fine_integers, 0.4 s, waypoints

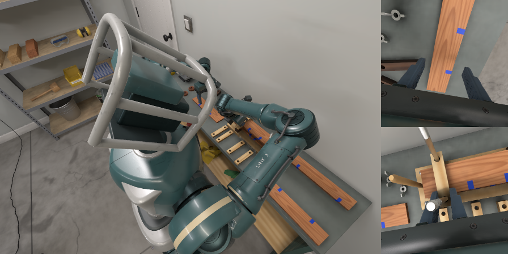R 457 95 84, 50 0 -87, 1 -100 1, 21. L 432 349 72, 0 0 -100, -100 -1 0, 70. Base. Camera 6 -294 750, 27 59 -76, 84 -53 -11
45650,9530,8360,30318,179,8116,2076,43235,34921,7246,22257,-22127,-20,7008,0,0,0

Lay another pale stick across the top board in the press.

45639,9550,8162,30242,195,8216,3376,43220,34929,7268,22256,-22127,-19,7008,-2,1,0
